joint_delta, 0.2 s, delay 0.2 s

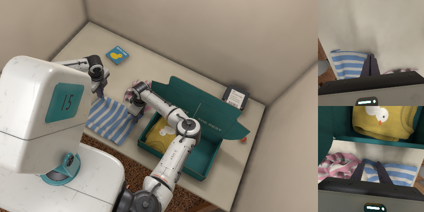R joints 80 15 -104 73 85 -71 -17, 505 -66 14, 0 0 -100, -98 21 0, 44. L joints 75 27 -91 74 79 -80 -52, 535 158 42, 0 0 -100, 98 -17 0, 3. Torso joints 407. Base. Camera -27 -229 1179, 47 6 -88, 32 -94 11

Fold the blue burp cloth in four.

R499502499502498501500482 L500500500500500500500502 B500500500
